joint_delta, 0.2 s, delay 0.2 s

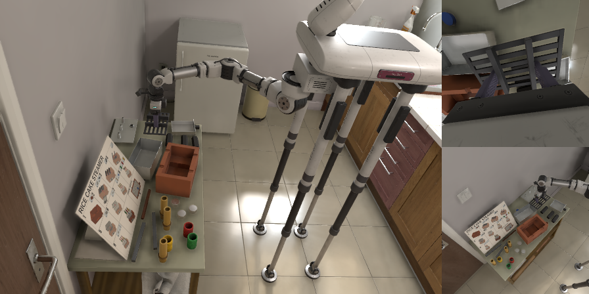R joints 50 90 -92 77 92 -89 29, 828 -118 149, -3 1 -100, -3 -100 -1, 74. Torso joints 664. Base. Camera 712 1255 1113, -12 -77 -62, -99 6 12

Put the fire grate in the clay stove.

R483499521645525481703494 T505 B500500500
